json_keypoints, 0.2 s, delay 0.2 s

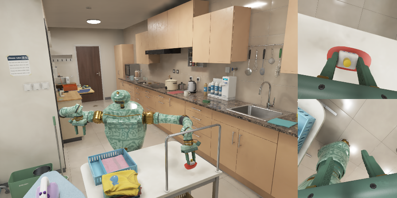R 340 -311 209, -1 0 -100, -13 -99 0, 60. L 524 574 97, 23 14 -96, 57 -82 1, 39. Base. Camera 1735 454 824, -97 -13 -22, -12 99 -3
{"right": {"points": [340.8, -310.5, 328.9, 344.8, -271.2, 208.8, 334.6, -350.1, 209.0]}, "left": {"points": [497.0, 557.1, 212.4, 541.4, 550.0, 97.3, 507.6, 598.7, 96.5]}, "base": [0.0, 0.0, 0.000]}

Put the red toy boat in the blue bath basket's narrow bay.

{"left": {"points": [487.5, 518.7, 235.0, 528.6, 505.6, 119.5, 504.6, 556.9, 119.0]}}
